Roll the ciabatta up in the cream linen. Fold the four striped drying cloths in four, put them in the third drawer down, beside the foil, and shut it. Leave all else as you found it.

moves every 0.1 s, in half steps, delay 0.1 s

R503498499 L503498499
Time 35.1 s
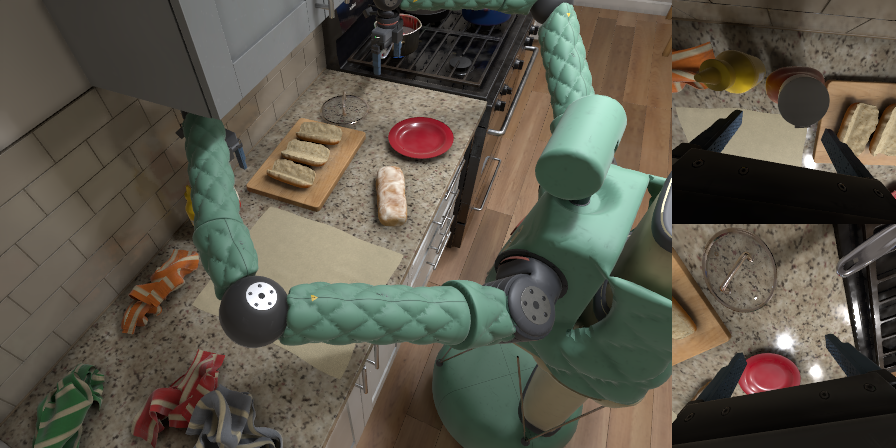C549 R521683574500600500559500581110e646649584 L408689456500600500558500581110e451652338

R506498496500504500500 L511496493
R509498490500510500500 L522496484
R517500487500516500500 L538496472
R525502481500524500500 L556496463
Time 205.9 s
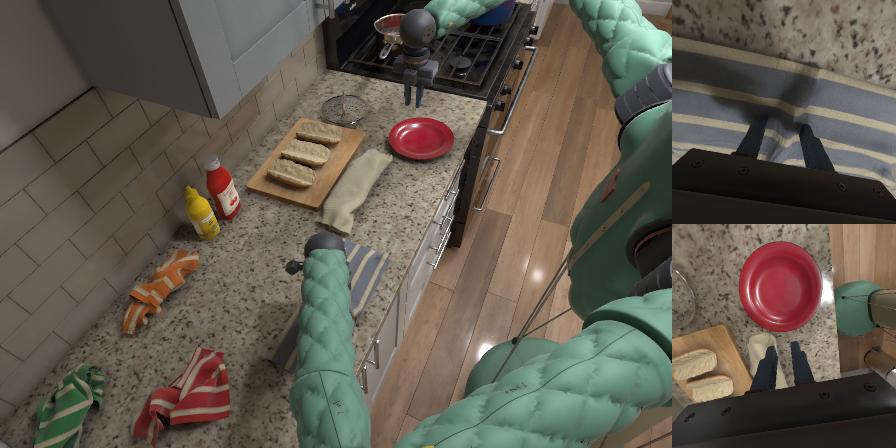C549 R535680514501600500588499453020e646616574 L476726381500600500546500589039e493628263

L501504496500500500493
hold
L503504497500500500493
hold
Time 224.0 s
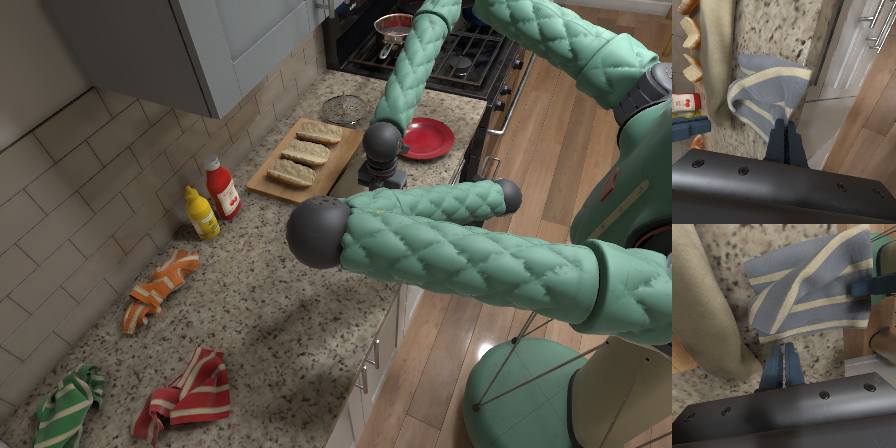C549 R508710443500600500588500453006e569614544 L541722440439572532564569467003e482628359

R502552494e480532489
R501542496
R501528496
R501512498
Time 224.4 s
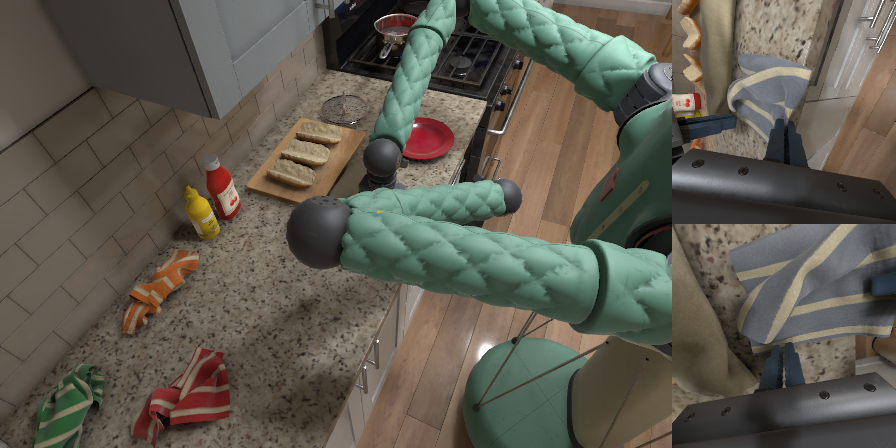C549 R508721442500600500588500453006e566619543 L541722439439572532564569467003e482628359

R503502499
hold
hold
R504496501
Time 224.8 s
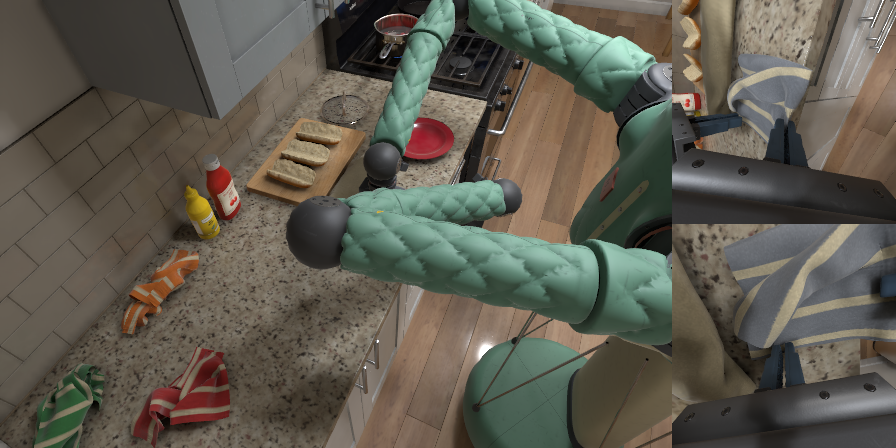C549 R508722442500600500588500453006e566619543 L541722440439572532564569467003e482628359

R506498508
R510498516
R512496521
R514496523
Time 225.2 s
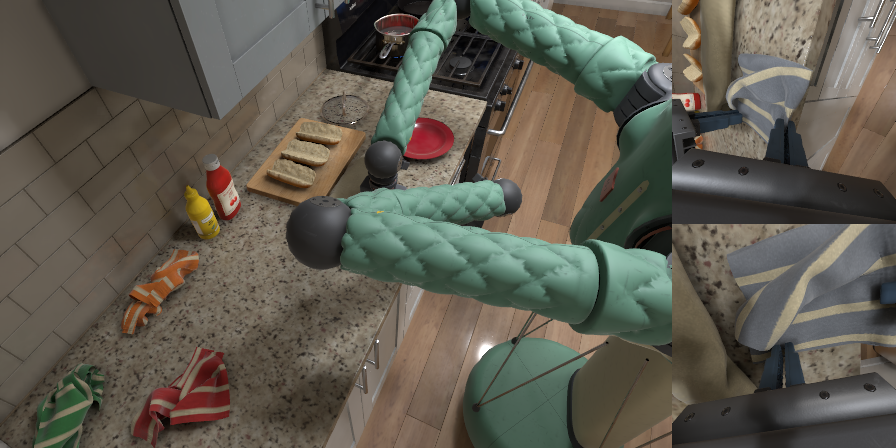C549 R510722445500600500588500453006e570619546 L541722440439572532564569467003e482628359

R513498525
R512498527
R512496527e519502512
R513496525500498500500
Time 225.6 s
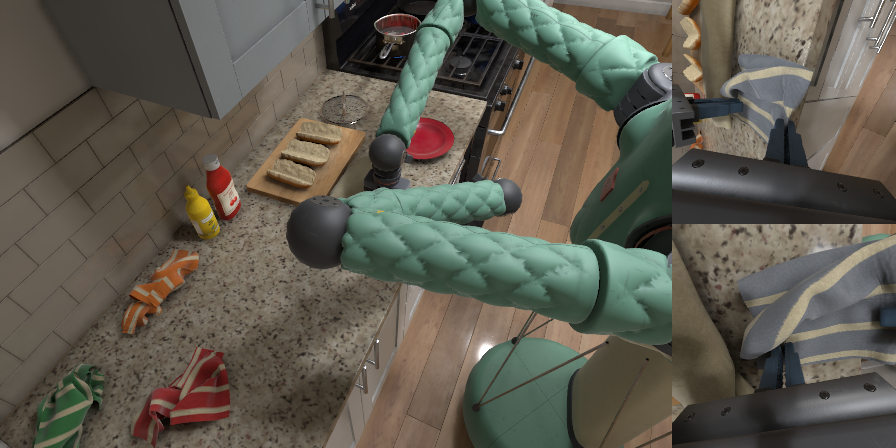C549 R512722451500600500588500453006e576619550 L541722440439572532564569467003e482628359

R515496526
R514498528
R512498527
R512496527
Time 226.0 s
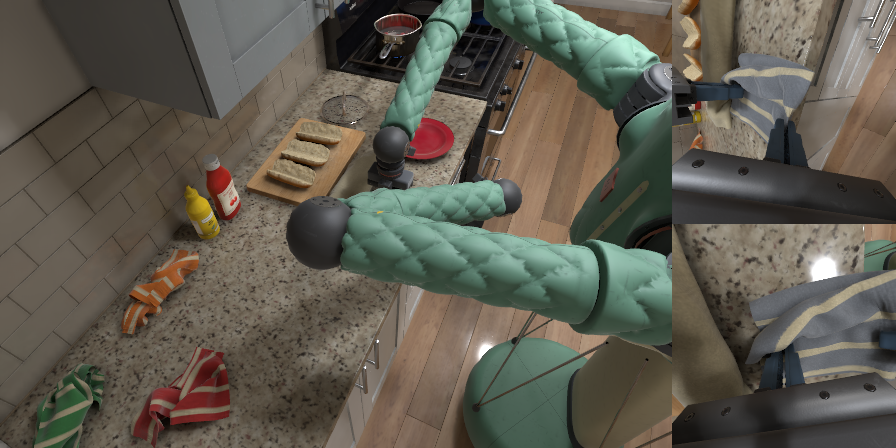C549 R515722457500600500589500454006e582619554 L541722440439572532564569467003e482628359

R512494527
R513494525
R513494525e523500514
R512494527e522500511
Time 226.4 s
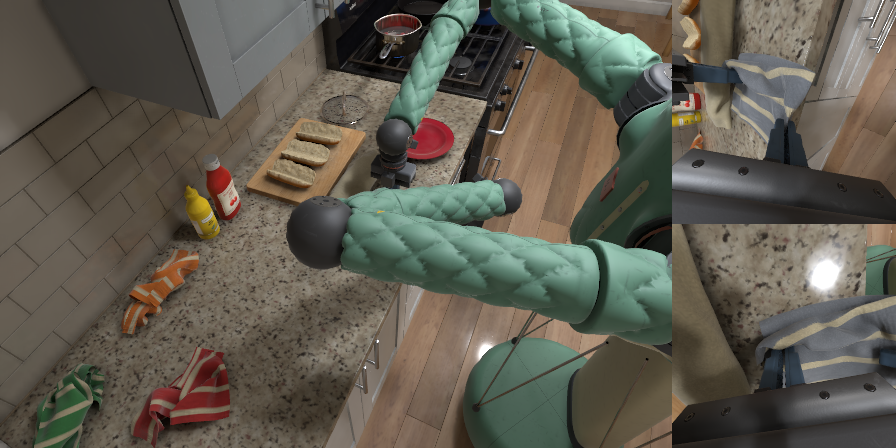C549 R518721464500600500589500454006e589619558 L541722440439572532564569467003e482628359

R512494527e522504511
R514496530
R514494530
R514494528
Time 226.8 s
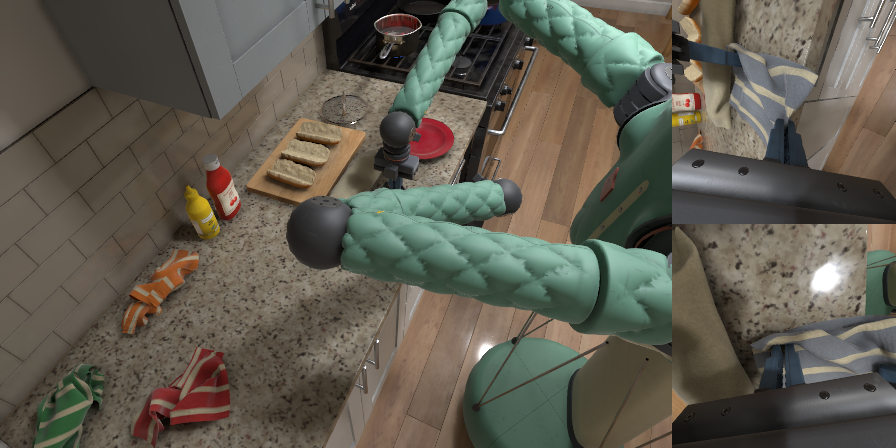C549 R520721471500600500589500454006e596619562 L541722440439572532564569467003e482628359

R513494525
R510492522
R508488520
R509484518
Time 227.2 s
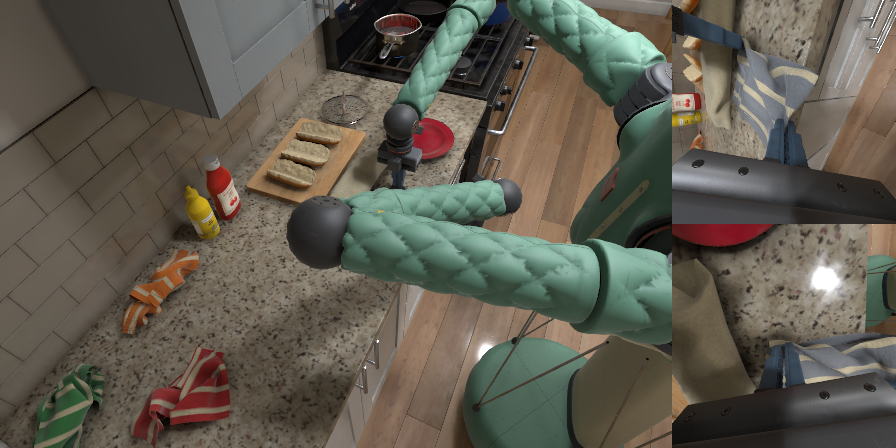C549 R522719477500600500589500454006e602620565 L541722440439572532564569467003e482628359

R510482516
R508476515e515492505
R508472515e514486502
R506468513e512492502
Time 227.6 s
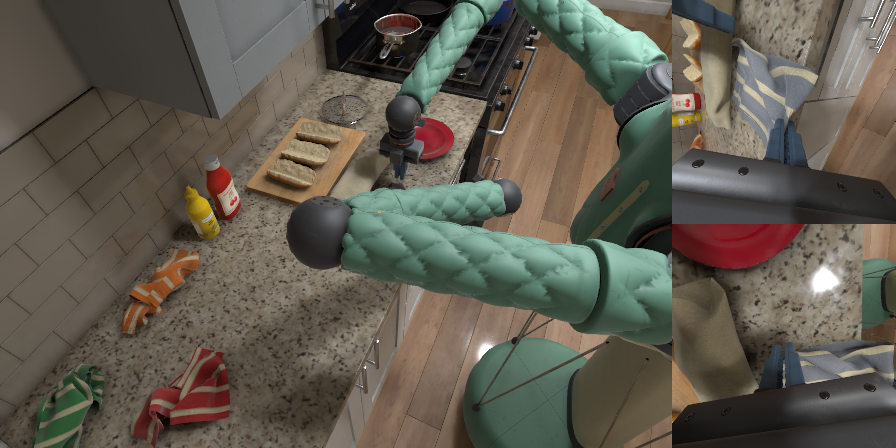C549 R524715481500600500589500454006e607617566 L541722440439572532564569467003e482628359

R506464513
R505464510
R504466508
R503472503
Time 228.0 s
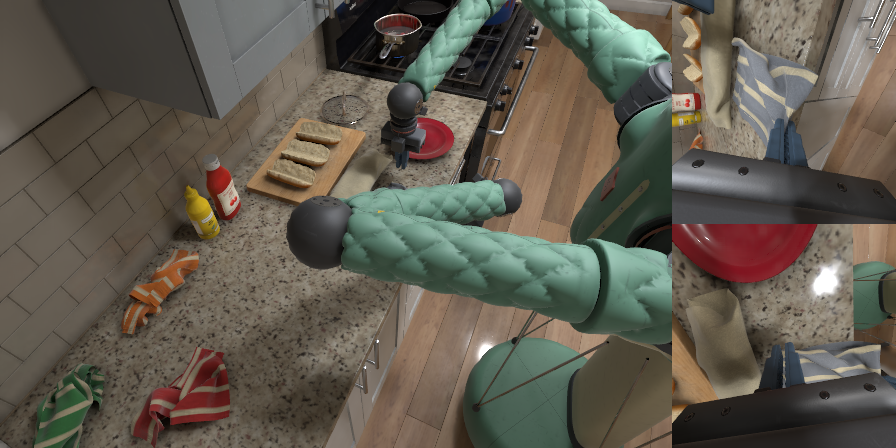C549 R525709484500600500589500454006e612615567 L541722440439572532564569467003e482628359

R502478501
R502486501
hold
hold
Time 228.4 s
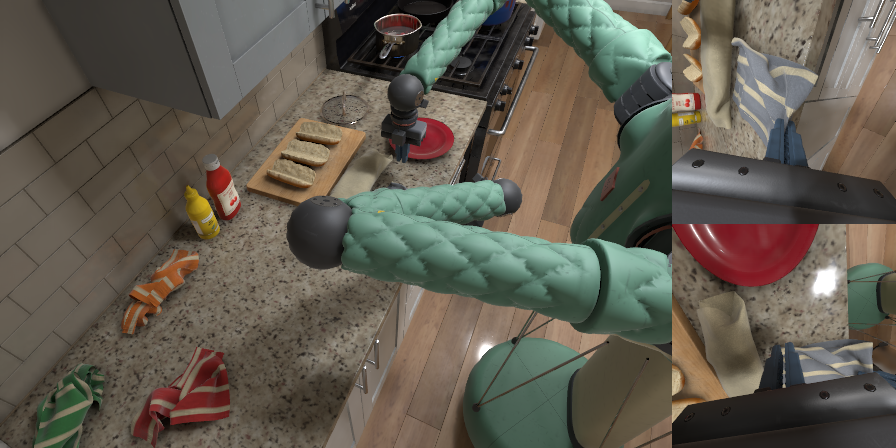C549 R525705485500600500589500454006e613614568 L541722439439572532564569467003e482628359

R501498496
hold
hold
L501498496500502500519
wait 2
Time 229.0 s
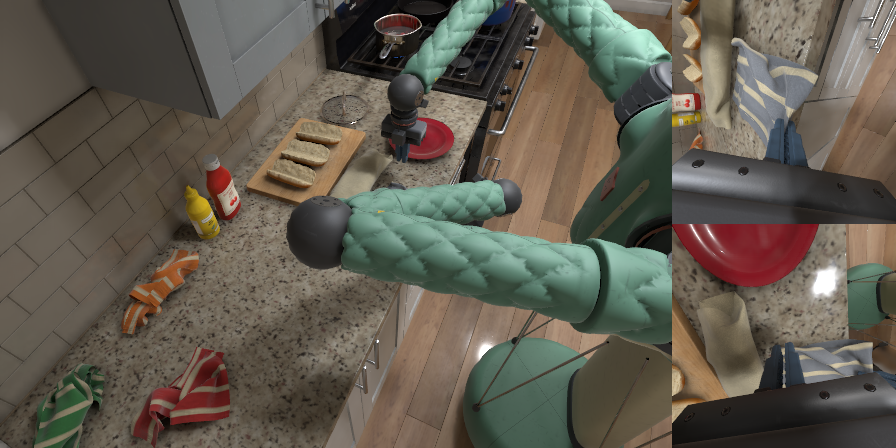C549 R525705485500600500589500454006e613614568 L541722439439572532564569466003e482628358

hold
hold
hold
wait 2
L508492496499500497500
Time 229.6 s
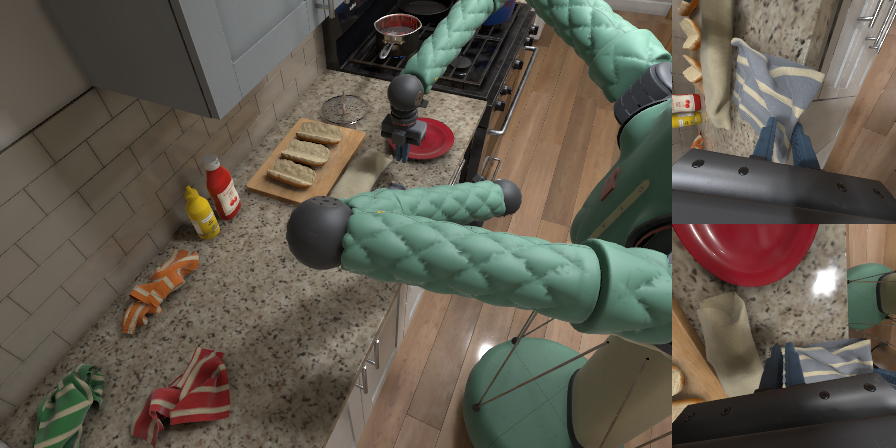C549 R525705485500600500589500454006e613614568 L541722439439572532564569466022e482628358

L515486492496500492500
L520480490492500485500
L521474488490498480500
L514466488490496478500
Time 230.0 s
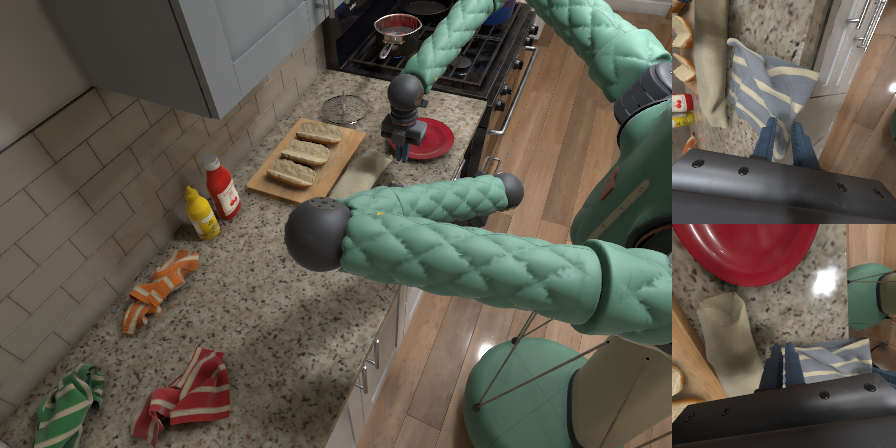C549 R525705485500600500589500454006e613614568 L545718438447580528571560463022e481625355

L502462488492492479500e494476452
L484456484497488478500e493472431
L469448479498484479500e494476414
L453444470498482480500
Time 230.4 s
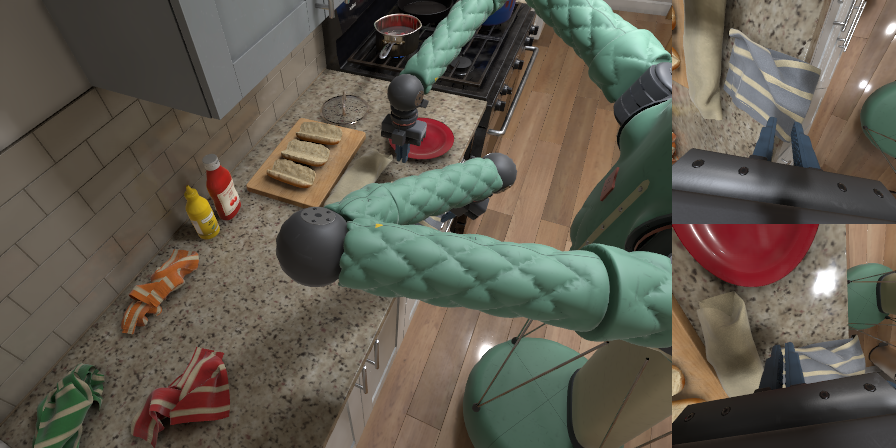C549 R525705485500600500589500454006e613615568 L542709435458589521582546467022e480619341

L442444465496482480500
L431444461497482478500
L429450458498484480500
L428454456498484480500
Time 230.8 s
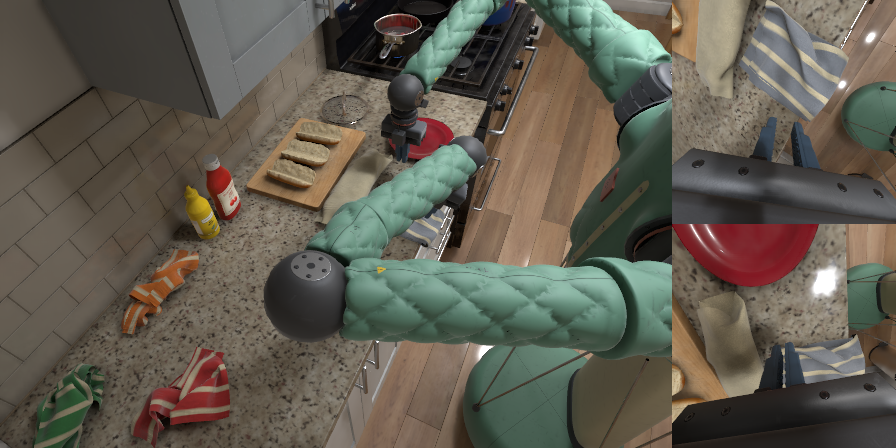C549 R525705484500600500589500454006e613615568 L527697427471595513592532478022e480614316

L431460455498482480500e515496402
L432470455499482485500e515500414
L438478457500480487500e515506427
L443484456499480491500
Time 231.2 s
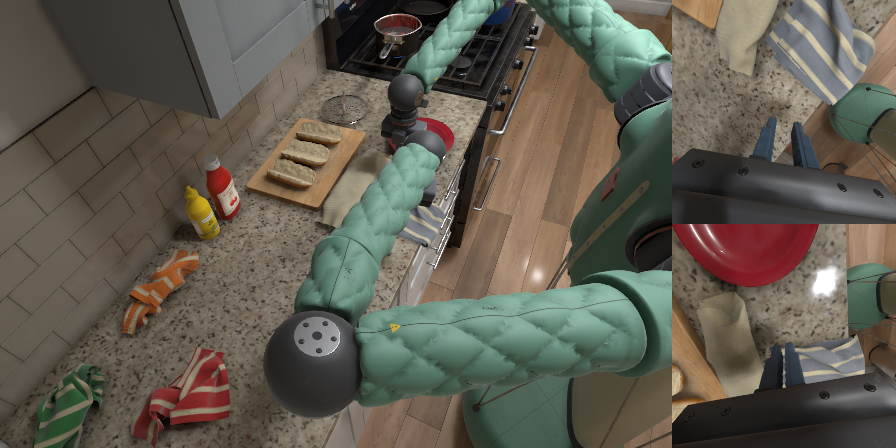C549 R525705484500600500589500454006e614615568 L512691418481598509598519491022e483613296

L439484453500478494500
L440486451499478496500
L441486448499478496500
L440486445499478496500e519504447
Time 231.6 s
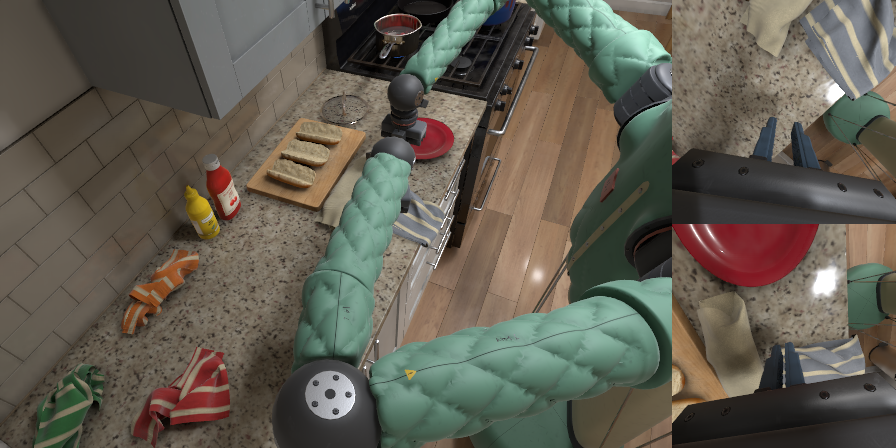C549 R525705484500600500589500454006e614615568 L498688408485599506599515507022e487615281

L442486446499478496500
L440488445499478496500
L438490444499478496500
L439490443499478496500
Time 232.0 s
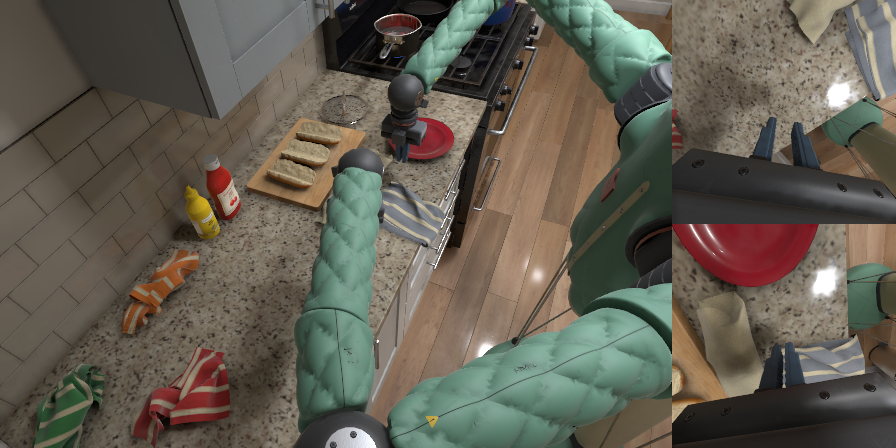C549 R525705484500600500589500454006e614615568 L485686396488599503597511523022e492616269

L439490443499478496500e519506462
L439490441500476494500e519506462
L439490443500478494500e516506469
L439490443499478496500
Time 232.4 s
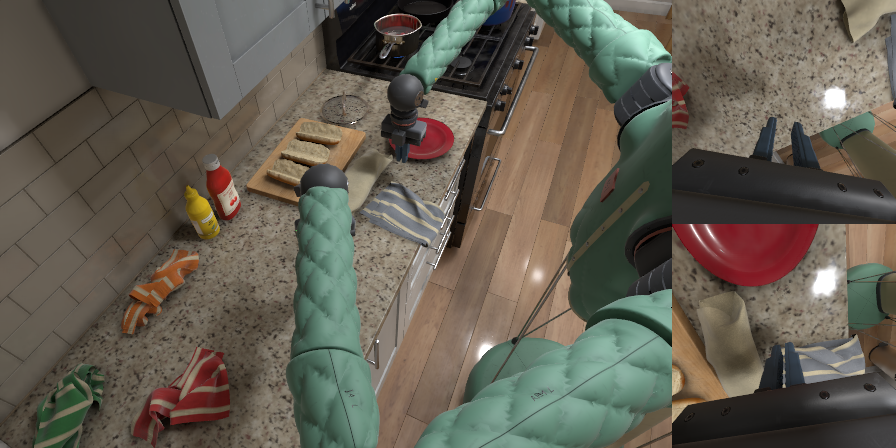C549 R525705484500600500589500454006e614615568 L471684384492600501592506540022e497617259

L438492444499478496500
L436492444499478496500
L440494445499478496500
L438494444499478496500e505508491
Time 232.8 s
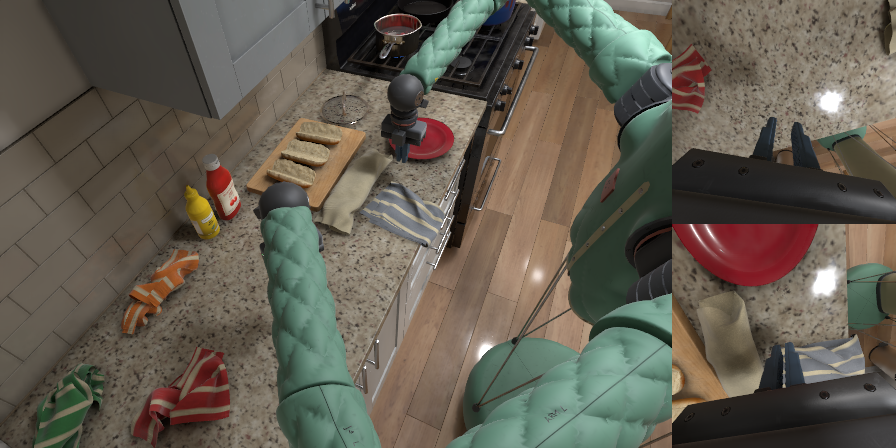C549 R525705484500600500589500454006e614615568 L456683371496600500584503555022e501619252

L441494449499478496500e501504498
L438494451499478496500e501502498
L436498450499480497500
L439500455500482500500
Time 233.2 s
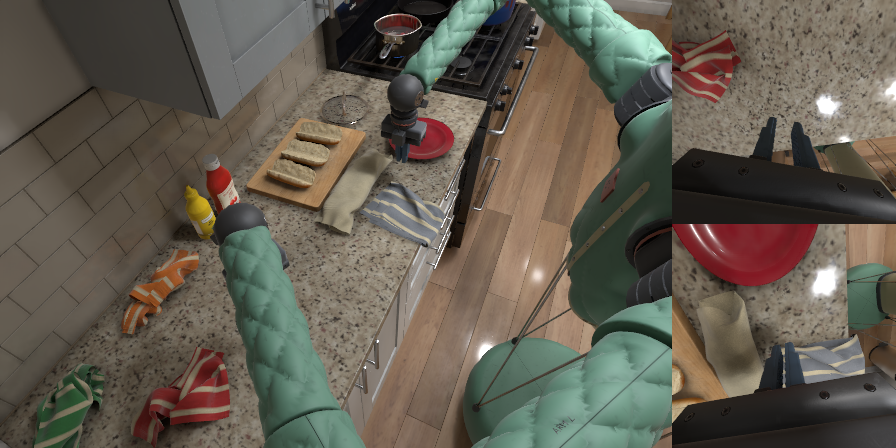C549 R525705484500600500589500454006e614615568 L442683360500600499574500567022e503620249

L436502456500482500500
L436506456500484500500
L436510456499484502500e489506513
L434512456499484502500e485502520
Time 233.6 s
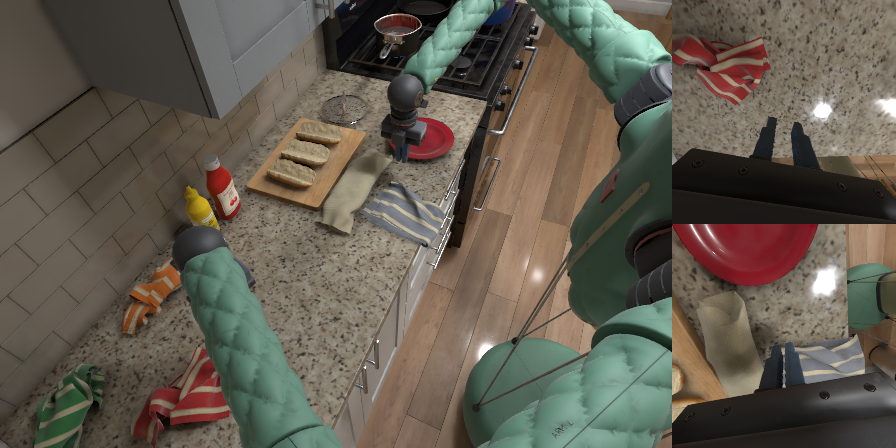C549 R525705484500600500589500454006e614615568 L426685350500600500563500577022e503621249

L434512458499484502500
L434516458499484502500
L435518460500484500500
L437518461500484500500
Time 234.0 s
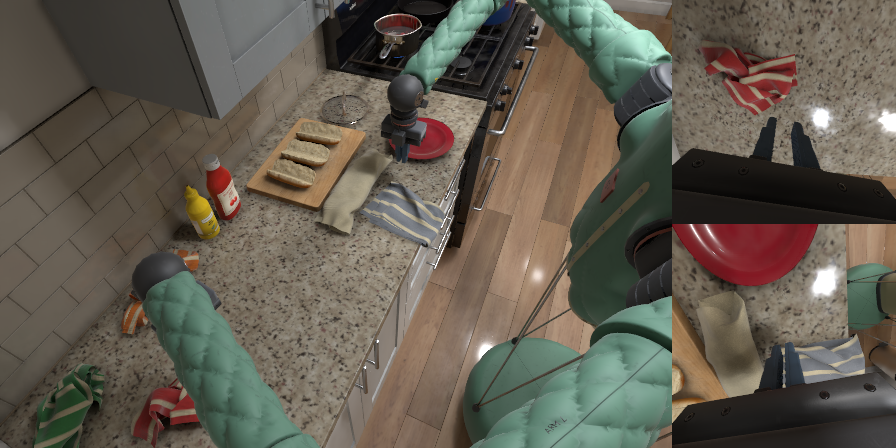C549 R525705484500600500589500454006e614615568 L410690341501600500554500584022e501623251

L442518465499484502500
L456512473499488502500
L472506483499494502500e480504529
L488500492
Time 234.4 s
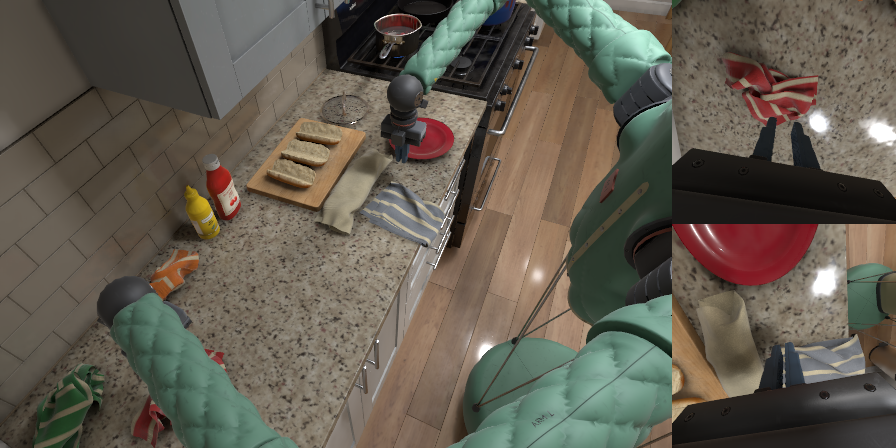C549 R525705484500600500589500454006e614615568 L402693335501600500547500588022e499625254

L498496499499498502500
hold
hold
hold
hold
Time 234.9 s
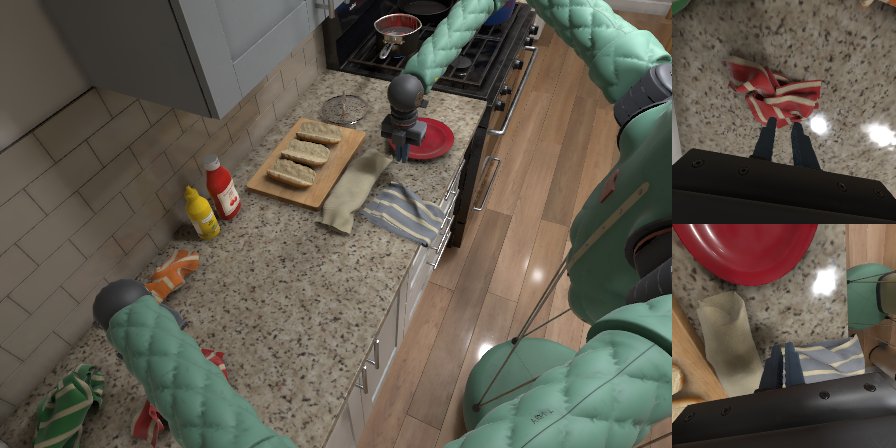C549 R525705484500600500589500454006e614615568 L401693335500600500546500589022e499625254

L504496501
L505494504
hold
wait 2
R491490489500502500524 L504498499500504500512
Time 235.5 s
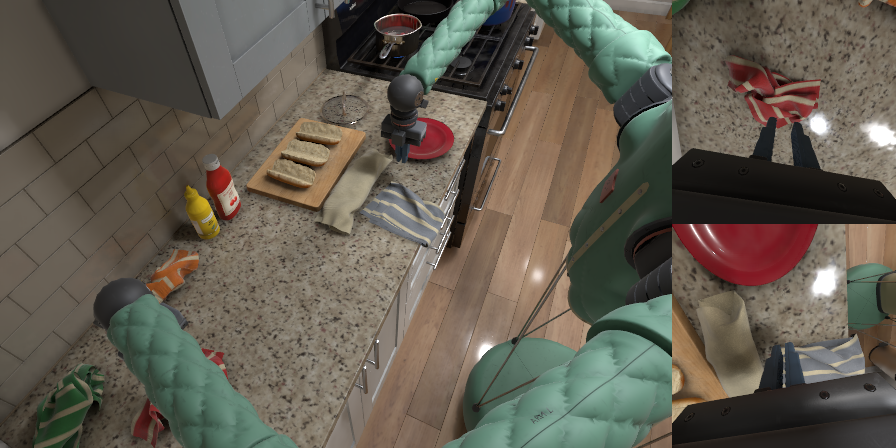C549 R525705484500600500589500454006e614615568 L401693335500600500546501589022e499625254

R479482474499504502500e454488481 L507498498500510500500
R462474456499504504500e437480474 L508498494500516500500
R451470444499506504500e423478465 L511500491500520500500
R441466435497508503500e416482460 L514502490500524500500
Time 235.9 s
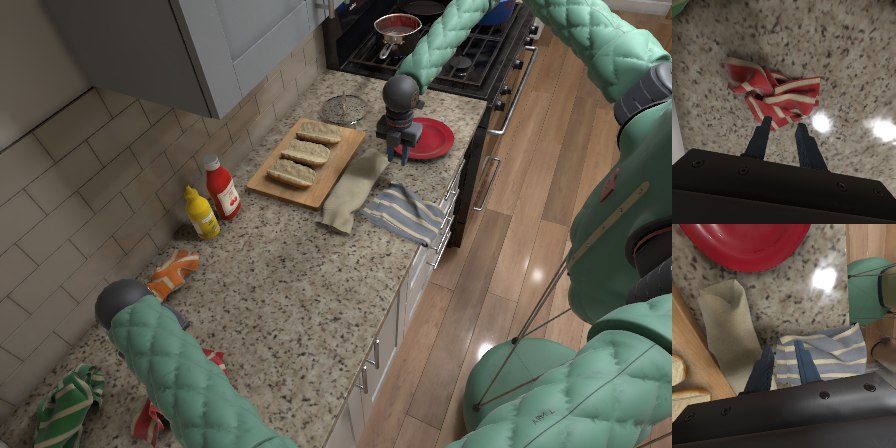C549 R519701477498600500587501451030e603610563 L402693335500600499554500584034e500625252

R440466432496508505500e417484457 L513502492500524500500
R438470432498508508500e418486455 L514500494500524500500
R439474434498508506500e417490450 L514500494500524500500
R439476434496508505500e420492449 L515500492500524500500
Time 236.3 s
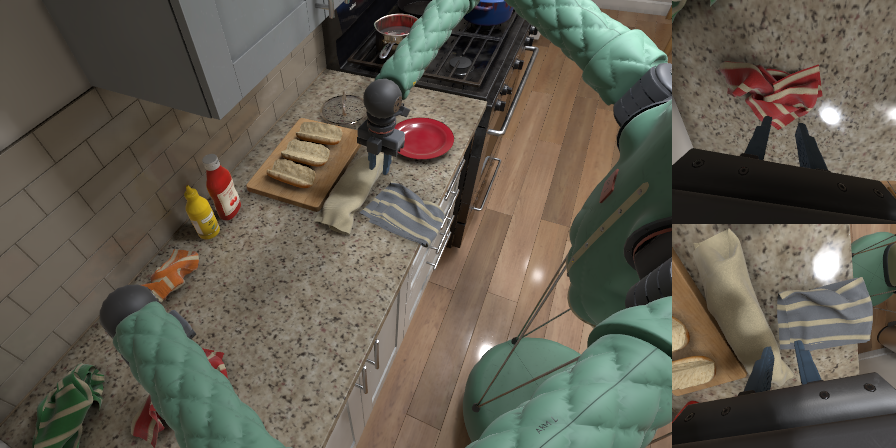C549 R504695462495600498584504446030e586606554 L405694333500600500569500573034e502626250

R441478435496508505500e424494448 L514502494500524500500
R439480434498508508500e423498444 L514504494500526500500
R439482434498508508500e426500443 L513504494500526500500
R439484434496508505500e428502441 L511504493500524500500
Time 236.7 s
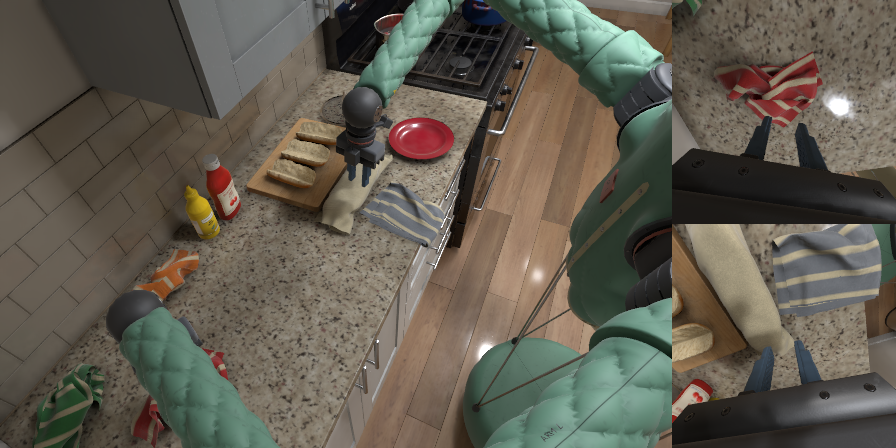C549 R489691446490599497580506440030e572603543 L407696331500600500583500556034e503627247

R437484434496506505500 L513504494500524500500
R440488437498506508500 L513504494500524500500
R440490437498508508500 L512504495500526500500
R439492434498508506500e435508433 L512504495500526500500
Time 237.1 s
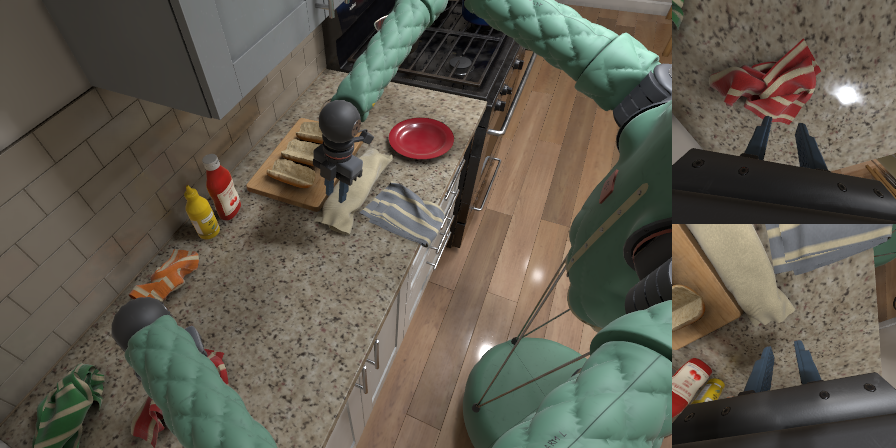C549 R476689433487599496577507436030e559603531 L409698329500600500591500542034e505628245

R440494437496508505500e438510432 L512504495500524500500
R440494437496508507500 L511506493500524500500
R440496437496508507500 L511506493500524500500
R441498435496508507500 L510506495500524500500
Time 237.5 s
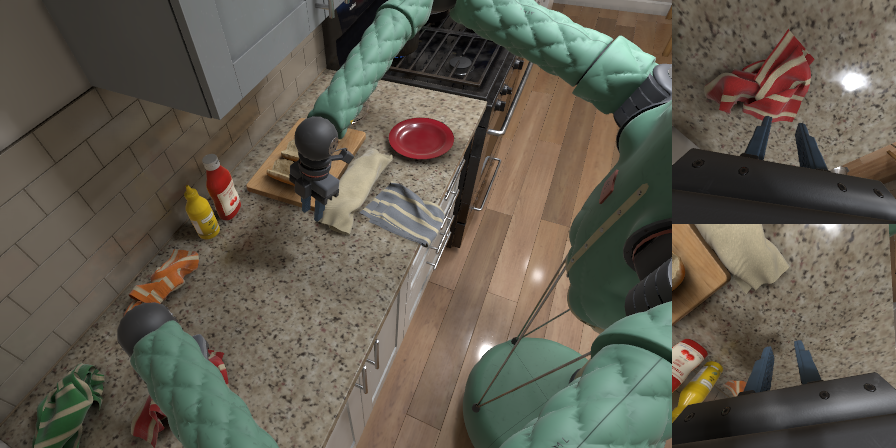C549 R462688419483598494572509431030e547603517 L411700327500600500597500524034e506629243

R439500434493508508500 L511506497500524500500
R440504437491508508500e450530434 L509508497500522500500e493504510
R440508437491510508500e451532430 L510510495500522500500
R441512435491510508500e452538428 L510508495500524500500
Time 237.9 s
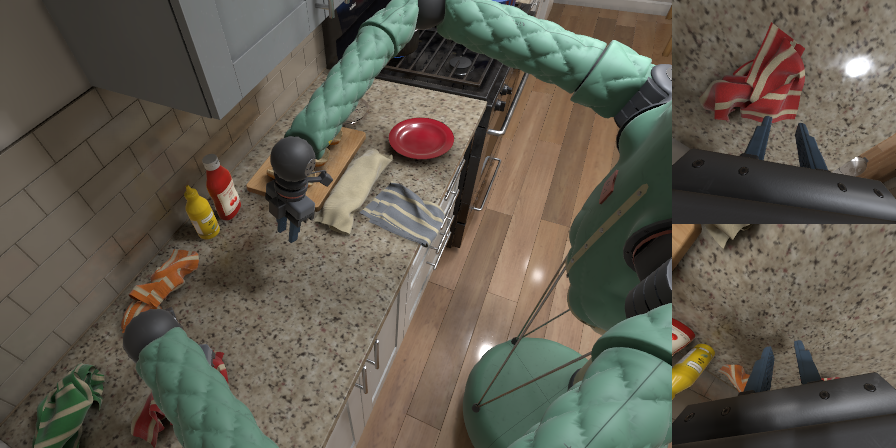C549 R448689404478597491567508427030e538607504 L412703326500600500600500506034e507630242

R441518435491508508500e454548428 L510510495500524500500
R439520436489508507500e455548425 L509510497500524500500
R440524439491508508500 L510512495500522500500
R442526439491508508500 L510512495499522502500
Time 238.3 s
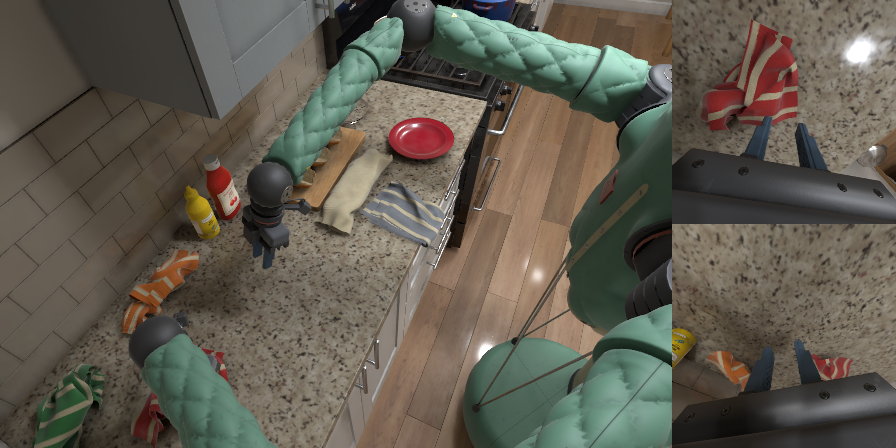C549 R434694390473595486562506422030e530614490 L413706325501600500599499488034e508631241

R442528437491510508500 L509512497499524502500
R442532437491510508500 L508512496500524500500
R440536437491508508500 L508514496500524500500
R440540437491508508500 L508516496500522500500
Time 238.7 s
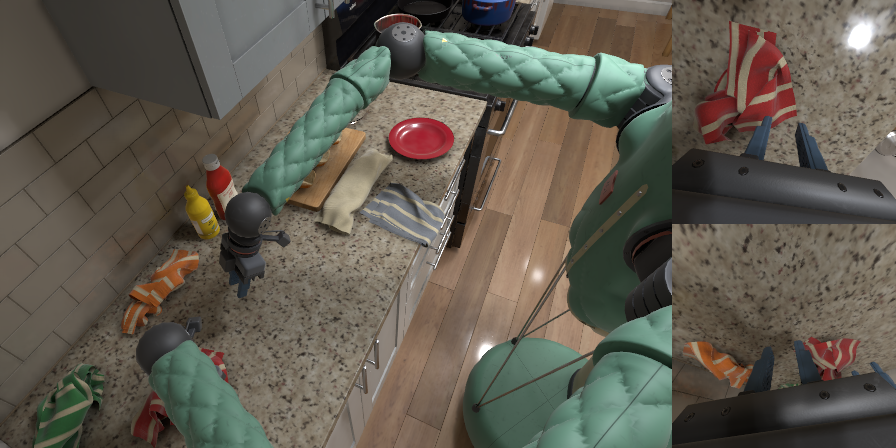C549 R420701375467593482556504417030e523624474 L415710323500600500595500470034e509633239

R442538439491508508500 L507516498500522500500e487506515
R445538442491508508500 L507514498500522500500
R448538446491508508500 L507512498500522500500
R461532458494506506500 L507510498500516500500
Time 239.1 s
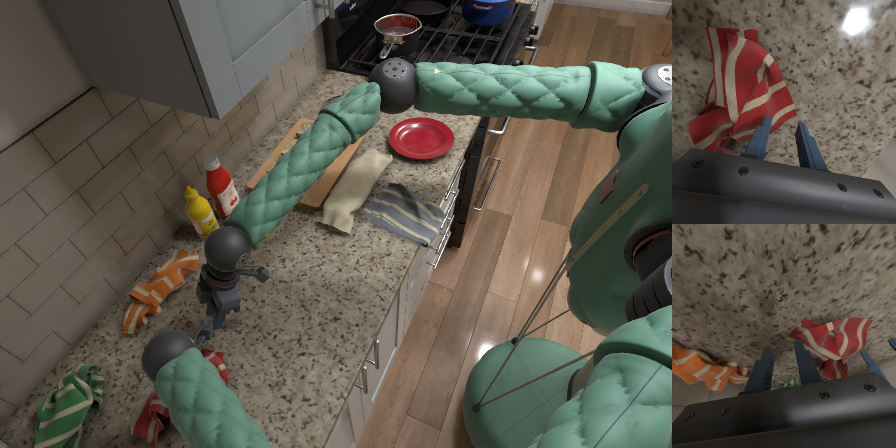C549 R407710362462590478551500414030e519634458 L416714322500600500589500455034e509633239

R475518473496504505500 L504506499500510500500
R489508488
hold
hold
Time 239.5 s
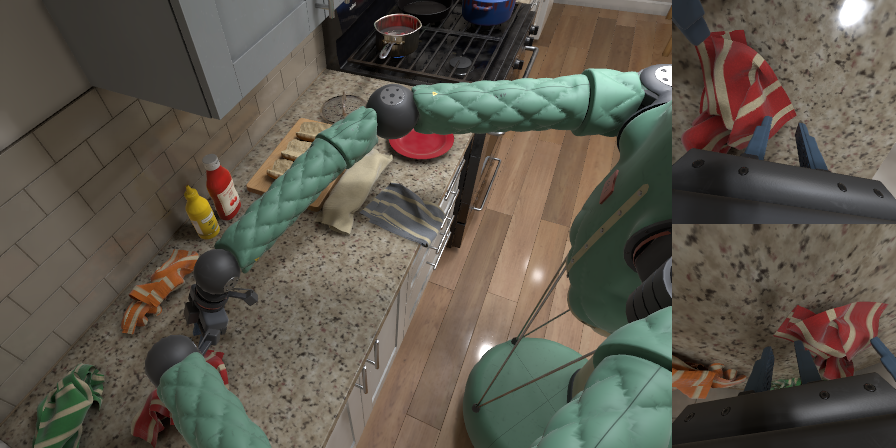C549 R401715357460589477549500413030e518638452 L416716322500600500586500449034e509634239

hold
L504496499
hold
hold
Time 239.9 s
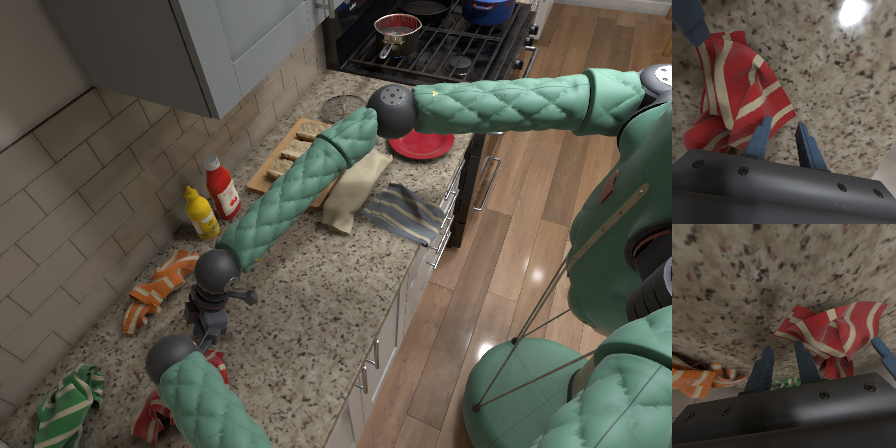C549 R401715357459588477549500413030e518638452 L416716322500600500586500449034e510634239

R505494504
hold
hold
hold
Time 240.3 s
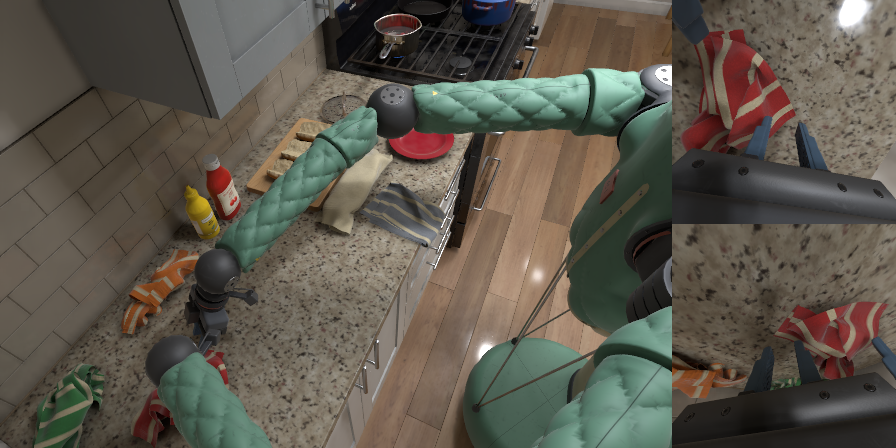C549 R401715357459588477549500413030e518638452 L416716322500600500586500449034e509634239

hold
R500500500500500500497 L502500501
R498506499 L501506503
R496512499 L501512503
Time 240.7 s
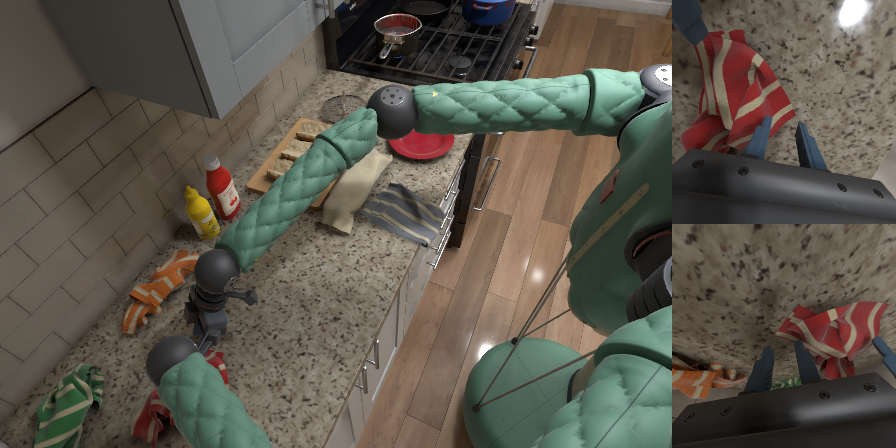C549 R401716357460589477549500413027e518639451 L416717322500600500586500449034e509634239

R492516498499502502500 L501516503499502502500
R490518497 L499518502
R490520497 L499520502
R490518497 L501520503
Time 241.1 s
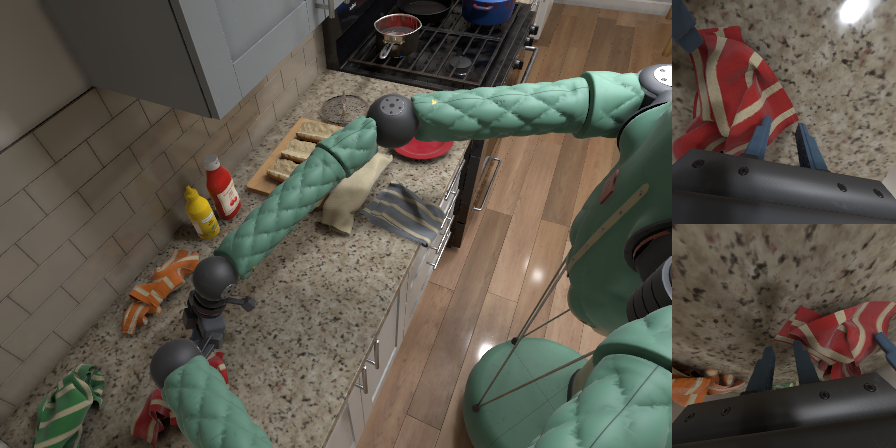C549 R398721356459588477548500412027e518643447 L415721322500600500585500448034e509636240

R493516496 L501518503
R496512499 L501512503
R497508501 L502508501
hold
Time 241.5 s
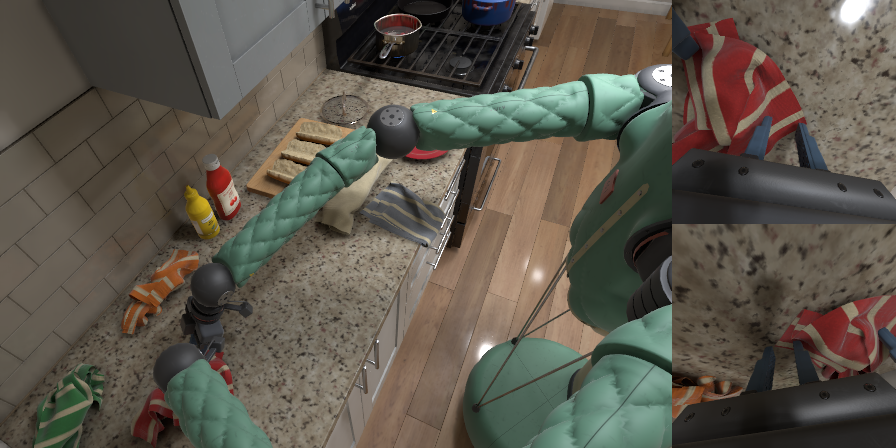C549 R396725355459588477548500412027e518646444 L415725322500600500585500448034e508638240

L504498501
hold
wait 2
R502496501
R504498501 L502498501
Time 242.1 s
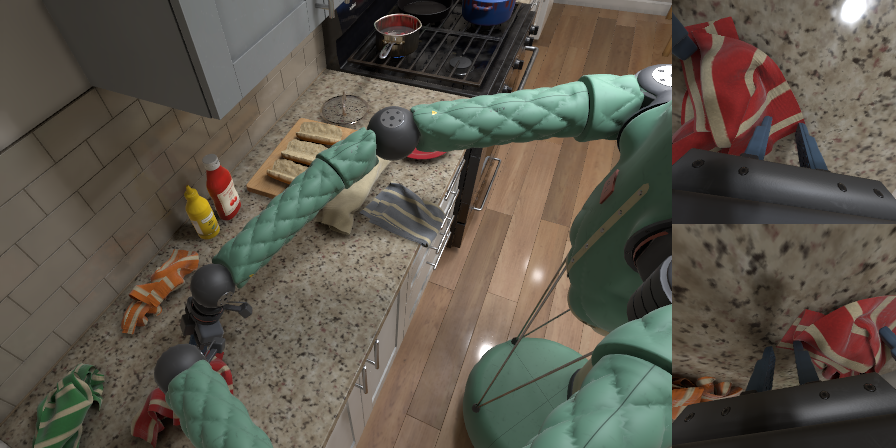C549 R396725355459588477548500412027e518647444 L415725322500600500586500448034e508638240

R504500501 L502500501
R504500501
R504500501 L504498501
L504500501
